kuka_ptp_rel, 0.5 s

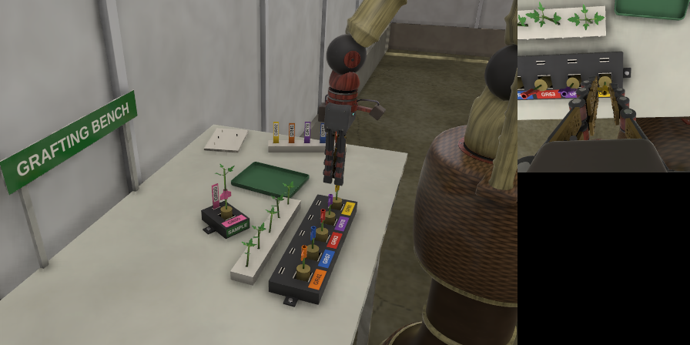R joints -50 -5 39 112 2 32 31, 297 323 117, 1 3 -100, 30 -95 -3, 18. Torso joints 247. Base. Camera -208 1210 669, 56 -68 -48, -77 -63 -1

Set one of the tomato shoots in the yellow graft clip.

PTP_REL {A1 2.25, A2 6.97, A3 -3.65, A4 -9.53, A5 -0.85, A6 7.06, A7 -2.03}
GRIP(12.4)
